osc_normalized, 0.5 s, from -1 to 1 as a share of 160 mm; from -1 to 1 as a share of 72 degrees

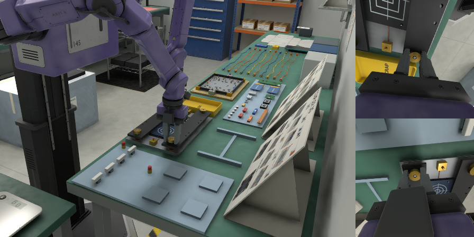R 428 32 55, 0 0 -100, -100 -9 0, 27. L 290 322 55, 0 0 -100, -100 -6 0, 25. Base. Camera 846 -834 597, -38 82 -44, 90 44 4

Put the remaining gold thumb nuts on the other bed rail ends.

[0.000, 0.000, 0.000, 0.000, 0.000, 0.000, 0.11, 0.004, -0.002, 0.000, 0.000, 0.000, 0.000, 0.14, 0.000, 0.000, 0.000]
